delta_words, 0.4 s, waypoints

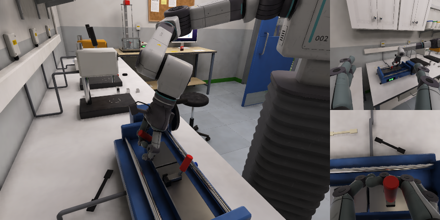R -55 336 414, -36 92 -15, -38 0 92, 27, tips 0 -29 139, 12 -20 107, -12 51 147. L 551 -34 255, -100 7 0, 0 4 100, 126, tips 0 75 145, 12 -74 147, -12 -74 147. Camera 1316, 1 44 90, 100 -3 0

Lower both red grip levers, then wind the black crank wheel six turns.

R right 56 up 2 away 22 tipright 1 close 1t500500501i500499499m500500500 L right 1 tipaway 0
